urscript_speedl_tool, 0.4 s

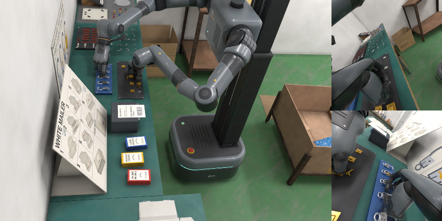R -204 1021 1307, 2 100 1, -18 1 -98, 3, tips 17 32 108, 25 60 109, 6 44 71, -13 41 63. L -38 1035 1301, 0 100 -1, 34 -1 -94, 0, tips 17 -38 107, 24 -53 109, 6 -44 73, -13 -40 64. Camera 1040, 7 69 72, 99 -11 0

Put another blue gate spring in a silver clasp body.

speedl(in_tool([0.000, 0.000, -0.014, 0.00, 0.00, 0.00]), a=5) # right
rq_move(243) # right
set_thumb([0.000, 0.000, 0.000]) # right
set_index([0.000, 0.000, 0.000]) # right
set_middle([0.000, -0.001, 0.004]) # right
set_ring([0.000, -0.001, 0.003]) # right
speedl(in_tool([-0.001, 0.000, -0.012, 0.00, 0.00, 0.00]), a=5) # left
rq_move(255) # left
set_thumb([0.001, -0.004, -0.002]) # left
set_index([0.000, 0.000, 0.000]) # left
set_middle([0.000, 0.000, -0.010]) # left
set_ring([0.000, 0.000, -0.010]) # left
